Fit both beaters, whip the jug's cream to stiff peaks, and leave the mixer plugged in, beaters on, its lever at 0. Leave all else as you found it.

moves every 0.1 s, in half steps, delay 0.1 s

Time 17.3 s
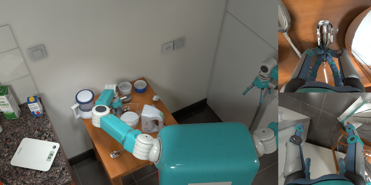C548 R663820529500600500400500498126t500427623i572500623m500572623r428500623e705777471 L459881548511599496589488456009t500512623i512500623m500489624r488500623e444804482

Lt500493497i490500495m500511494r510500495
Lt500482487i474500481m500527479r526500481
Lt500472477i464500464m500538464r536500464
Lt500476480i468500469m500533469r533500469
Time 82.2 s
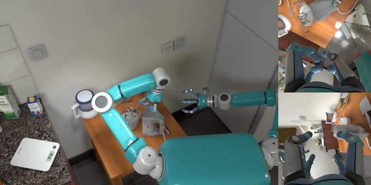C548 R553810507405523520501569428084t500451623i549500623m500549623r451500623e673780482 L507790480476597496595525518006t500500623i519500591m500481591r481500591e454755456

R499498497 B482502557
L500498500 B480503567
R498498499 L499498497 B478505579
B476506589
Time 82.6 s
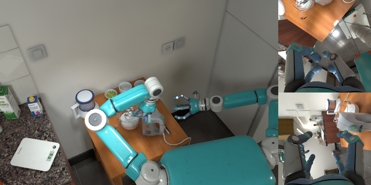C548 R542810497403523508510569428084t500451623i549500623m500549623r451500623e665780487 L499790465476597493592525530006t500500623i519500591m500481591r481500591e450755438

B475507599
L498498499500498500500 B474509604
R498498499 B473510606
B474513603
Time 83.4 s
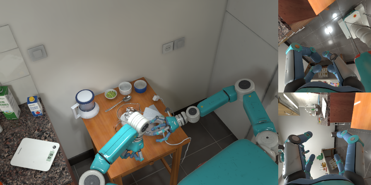C548 R511810457408523467539569439084t500451623i549500623m500549623r451500623e625780500 L486790410482597484571525567006t500500623i519500591m500481591r481500591e453755362

B487523568
R501498503 B491525558
B496526546
L502496501
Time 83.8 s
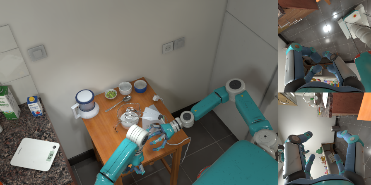C548 R507810447412523458545569443084t500451623i549500623m500549623r451500623e617780500 L486790397484597482564525573006t500500623i519500591m500481591r481500591e458755348

L499498502500502500500
R501498504
L504496501
hold
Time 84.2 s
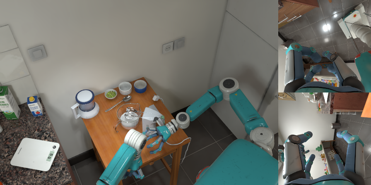C548 R504810443414523454547569445084t500451623i549500623m500549623r451500623e610780502 L485790393484597481561525575006t500500623i519500591m500481591r481500591e460755341

hold
hold
hold
hold
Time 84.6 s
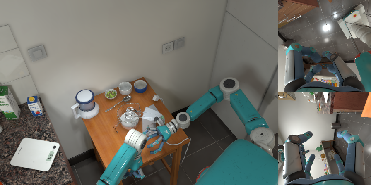C548 R504810443414523454548569445084t500451623i549500623m500549623r451500623e610780502 L485790393484597481561525575006t500500623i519500591m500481591r481500591e460755341

hold
B501500500
B508500502
B521500503
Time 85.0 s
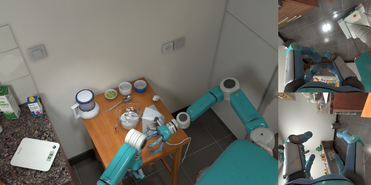C548 R504810443414523454548569445084t500451623i549500623m500549623r451500623e611780501 L485790393484597481561525576006t500500623i519500591m500481591r481500591e460755341

B533500499
B542499494
B551499497
B557499501
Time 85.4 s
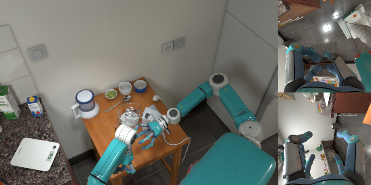C548 R491810451415523452549569447084t500451623i549500623m500549623r451500623e598780510 L474790401485597481559525577006t500500623i519500591m500481591r481500591e452755346

B562499503
B565499505
B566499506
B564499507
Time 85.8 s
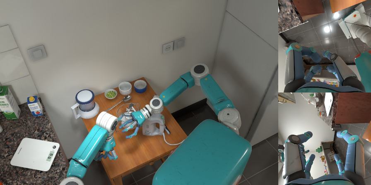C548 R470810468416523450550569448084t500451623i549500623m500549623r451500623e577780529 L453790417485597480557525578006t500500623i519500591m500481591r481500591e434755362

B560500507
B555500506
B548500503
B539500501
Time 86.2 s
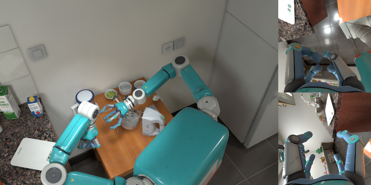C548 R447810484418523448552569449084t500451623i549500623m500549623r451500623e550780550 L432790433486597480555525580006t500500623i519500591m500481591r481500591e412755378

B528501501
B516501498
hold
hold
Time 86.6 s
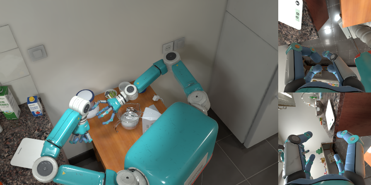C548 R441810489418523447552569449084t500451623i549500623m500549623r451500623e543780555 L426790437486597480555525580006t500500623i519500591m500481591r481500591e406755382

hold
hold
hold
hold
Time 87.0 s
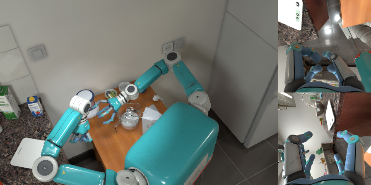C548 R441810489418523448552569449084t500451623i549500623m500549623r451500623e543780555 L426790438486597480555525580006t500500623i519500591m500481591r481500591e406755383

hold
hold
hold
R505498506506500502500t500502500i498500500m500498500r502500500
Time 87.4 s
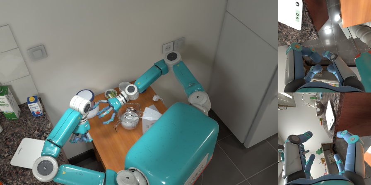C548 R441810489418523448551569449084t500451623i549500623m500549623r451500623e543780555 L426790438486597480555525580006t500500623i519500591m500481591r481500591e406755383

R508500513513500504500t500505500i492500500m500492500r508500500
R513502525521498507500t500502500i498500500m500498500r502500500
R518506537530498510500
R525512552540498513500
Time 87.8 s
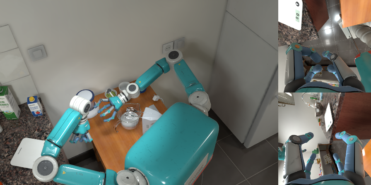C548 R444811494417527451548578461078t500454623i545500623m500545623r454500623e547776556 L426790438486597480555525580006t500500623i519500591m500481591r481500591e406755383

R534514565548498515500
R543518577554498515500
R550522585555500513500
R559526590551504510500
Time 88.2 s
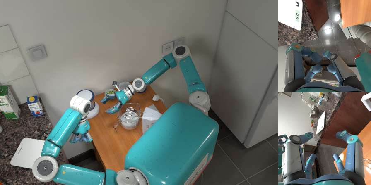C548 R452816511414534462539592495079t500454623i546500623m500546623r454500623e559769558 L426790438486597480555525580006t500500623i519500591m500481591r481500591e406755383

R569530593544508506500
R576534591533514502500
R580542584520522498500
R584550577508528494500
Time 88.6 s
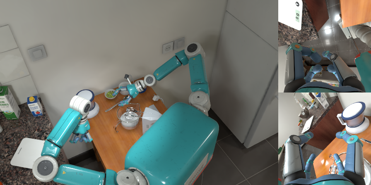C548 R468824531411541481538591514079t500454623i546500623m500546623r453500623e577767558 L427790438486597480555525580006t500500623i519500591m500481591r481500591e406755383

R587554570499532491500
R587558563492534491500
R588560560488538490500
R589562556489538488500
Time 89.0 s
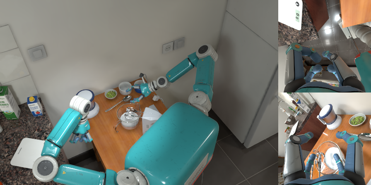C548 R485836545411545499545589502079t500454623i546500623m500546623r453500623e589769556 L427790438486597480555525580006t500500623i519500591m500481591r481500591e406755383

R590564552491536489500
R592564548495534488500
R594564547500532485500
R595562545505528483500
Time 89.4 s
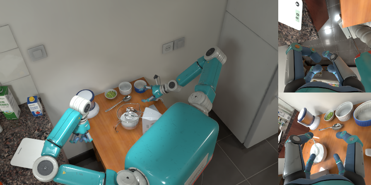C548 R505850556418554520551584484079t500454623i546500623m500546623r453500623e600772553 L427790438486597480555525580006t500500623i519500591m500481591r481500591e406755383

R594558542510522482500
R583550535510516482500
R569538528509512486500
R550524520507508490500
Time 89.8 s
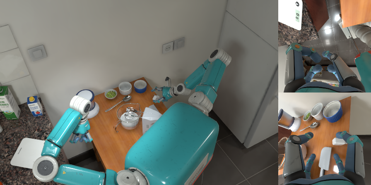C548 R524862565429562535559578481079t500454623i546500623m500546623r453500623e606773551 L427790437486597480555525580006t500500623i519500591m500481591r481500591e406755383

R532514510506504494500e500496500
R515506505503502497500e495496503
Re497500501
hold
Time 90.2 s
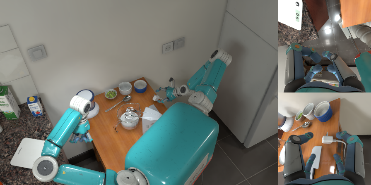C548 R530866568433563539562577482079t500454623i546500623m500546623r453500623e606772550 L427790437486597480555525580006t500500623i519500591m500481591r481500591e406755383

hold
Rm500492500r508500500
Rm500489502r510500502
Rm500492503r508500503
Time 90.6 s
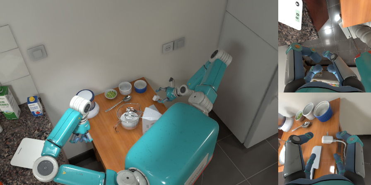C548 R530866568433563539562577482074t500454623i546500623m500542624r458500623e606772550 L427790437486597480555525580006t500500623i519500591m500481591r481500591e406755383

Rm500492503r508500503
Rm500492502r508500502
Rm500491501r508500502
Rm500489500r510500501
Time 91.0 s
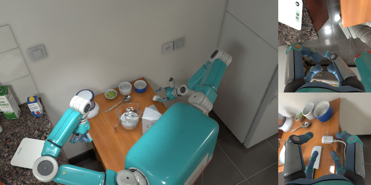C548 R530866568433563539562577482065t500454623i546500623m500533627r467500627e606772550 L427790437486597480555525580006t500500623i519500591m500481591r481500591e406755383

Rm500489500r511500500
Rm500488499r513500499
Rm500488498r513500498
Rm500487497r513500497
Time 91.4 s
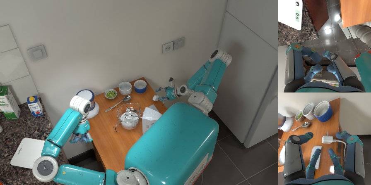C548 R530866568433563539562577482054t500454623i546500623m500522626r478500627e606772550 L427790437486597480555525580006t500500623i519500591m500481591r481500591e406755383

Rm500488497r512500497
R500500500m500492498
R497510501497502501500
R493524502496502505500
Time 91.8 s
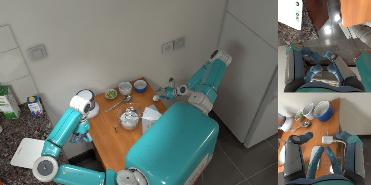C548 R530867568433563539561577481042t500454623i546500623m500509623r491500624e606773551 L427790437486597480555525580006t500500623i519500591m500481591r481500591e406755383

R487534502493502508500
R484540503493502508500
R485534501
R488528498499500502500
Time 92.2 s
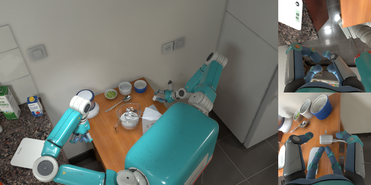C548 R526875569431561537557579477042t500454623i546500623m500509623r491500624e601781553 L427790437486597480555525580006t500500623i519500591m500481591r481500591e406755383

R490522497
R490516497
R494508498500500500500
hold
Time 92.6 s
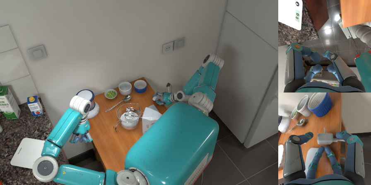C548 R524879568430561537557579477042t500454623i546500623m500509623r491500624e599784554 L427790437486597480555525580006t500500623i519500591m500481591r481500591e406755383

hold
hold
hold
hold
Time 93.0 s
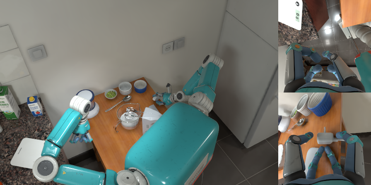C548 R524879568430561537557579477042t500454623i546500623m500509623r491500624e598785554 L427790437486597480555525580006t500500623i519500591m500481591r481500591e406755383

R502496501
hold
hold
R500498500
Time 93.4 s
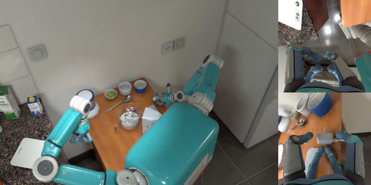C548 R525879568430561537557579477042t500454623i546500623m500509623r491500624e598784554 L427790437486597480555525580006t500500623i519500591m500481591r481500591e406755383

hold
Rt500504500i496500500m500502499r498500499
Rt500512500i488500500
R502500501t500512500i488500500m500502500r498500500
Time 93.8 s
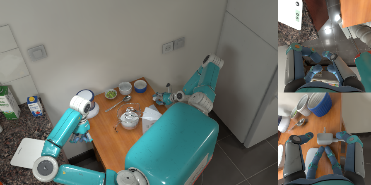C548 R525879569430561537557579477040t500456623i545500623m500509623r491500623e598784554 L427790437486597480555525580006t500500623i519500591m500481591r481500591e406755383

Rt500512500i488500500
Rt500512500i488500500
R501498498t500506499i491500498m500492496r508500496
Rt500518493i473500490m500475483r525500483
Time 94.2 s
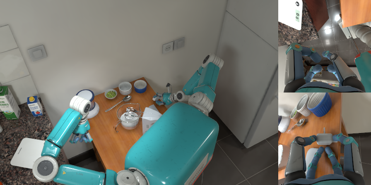C548 R525879569430561537557579477031t500466624i535500624m500511623r489500623e598785554 L427790437486597480555525580006t500500623i519500591m500481591r481500591e406755383

R503500499t500529485i459500477m500465468r535500468
Rt500532482i456500473m500466465r534500465
Rt500531483m500468467r533500466
Rt500530484m500469468
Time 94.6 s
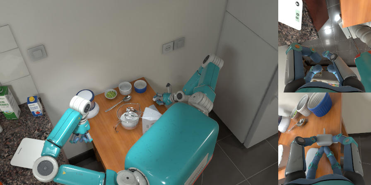C548 R525879569430561537557579477022t500468622i533500622m500504619r495500620e598785554 L427790437486597480555525580006t500500623i519500591m500481591r481500591e406755383

Ri457500474
hold
R503496499
R503482499
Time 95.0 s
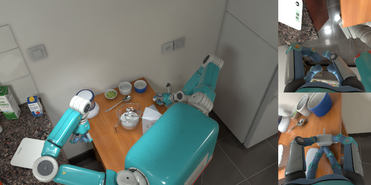C548 R525879569430561537557579477022t500468622i533500622m500504619r495500620e598785554 L427790437486597480555525580006t500500623i519500591m500481591r481500591e406755383

R501466503501500498500t500527487i460500478m500471472r531500470
R500452506507500490500t500521492i467500485m500477481r525500479
R503450511514502477500t500514495i476500491m500484488r518500487
R505460518522502465500t500517494i472500489m500481485r521500484
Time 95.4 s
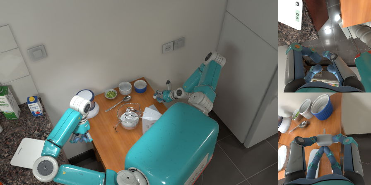C548 R525871570436565541563575481022t500468622i534500623m500504620r495500620e600777554 L427790437486597480555525580006t500500623i519500591m500481591r481500591e406755383

R505474523526502458500t500521492i468500486m500477481r525500480
R507482523528502452500t500525490i464500482m500474477r528500475
R507484523528502450500t500528487i460500478m500471472r531500470
R507484523528502450500t500530485i457500474m500469468r533500466e450496513
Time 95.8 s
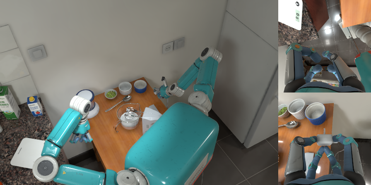C548 R527867575460573555585552492022t500468622i534500623m500504619r495500620e591771556 L427790437486597480555525580006t500500623i519500591m500481591r481500591e406755383

R507482523528502450500e452504512
R509482526528502452500e450506511
R507480530528502452500e440502510
R510478535530502453500e441504508
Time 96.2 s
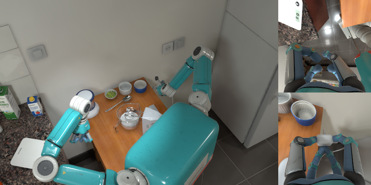C548 R529864581484571569597524498021t500468622i533500622m500503619r495500620e583771558 L427790437486597480555525580006t500500623i519500591m500481591r481500591e406755383

R512474542530502453500e452512506
R516472549528502452500e459512504
R517470552528502452500
R517466558530502453500
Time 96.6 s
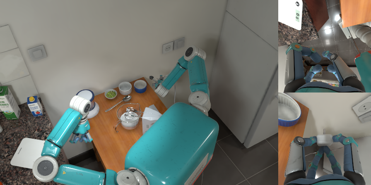C548 R533858592511553584599483498021t500468622i533500622m500503619r495500620e570773559 L427790437486597480555525580006t500500623i519500591m500481591r481500591e406755383

R518464562530502453500
R521462566528502452500
R522460568528502452500
R523460572529502455500
